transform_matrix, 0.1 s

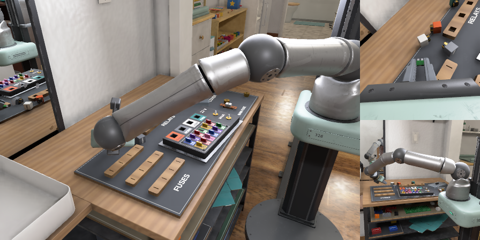R 428 -569 54, -58 -53 -62, -61 78 -9, 17. Base. Camera 948 -71 521, -77 -41 -49, -47 88 0
matrix: -0.532 -0.615 -0.582 0.428 -0.324 0.783 -0.530 -0.569 0.782 -0.093 -0.616 0.054; gripper: 0.017
base: 0.000 0.000 0.000

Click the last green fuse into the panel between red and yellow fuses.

matrix: -0.658 -0.565 -0.497 0.413 -0.319 0.808 -0.495 -0.554 0.682 -0.167 -0.712 0.083; gripper: 0.000
